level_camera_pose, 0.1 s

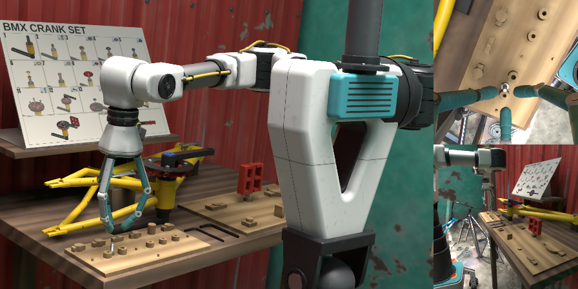R -154 457 1237, 1 100 0, 64 -1 -77, 24, tips 0 -18 199, 16 9 200, -16 9 200. Base. Camera 531, 2 22 98, 99 -11 0
R462614559501600500564499423024t500500500i500500500m500500500 B500500500

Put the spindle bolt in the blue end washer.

R461615559500600500573500432024
